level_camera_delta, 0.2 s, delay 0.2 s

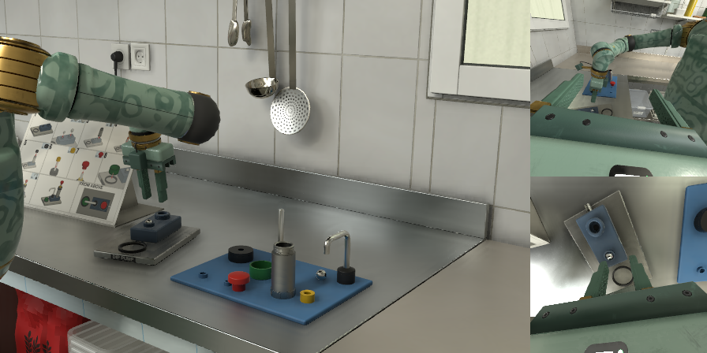R -241 418 1522, 9 98 16, 85 1 -52, 35. L -495 196 1589, 80 7 -60, -61 12 -79, 110. Base. Camera 546, 0 24 97, 100 -1 0

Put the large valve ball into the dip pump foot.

R568459458501534498500 L500500500 B500500500
